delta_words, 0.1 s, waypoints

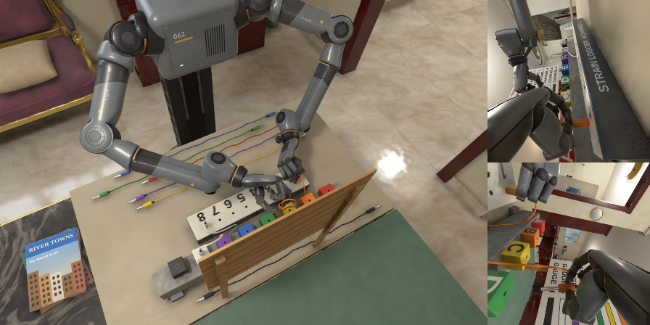R 133 832 352, 50 37 -78, 86 -31 40, 0, tips 14 33 108, 25 55 109, 6 45 63, -14 43 57. L 219 967 520, 56 41 -72, 65 31 69, 0, tips 17 -37 107, 25 -53 108, 6 -44 71, -13 -40 63. Base. Camera 1896, 3 86 52, 100 -3 0

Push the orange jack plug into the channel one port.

R right 1 tipaway 0 open 1t504512494i499489494m500501499r500500500 L right 2 down 11 away 2 tipaway 0t501495498i499506497m500500494r500499494 B500500500
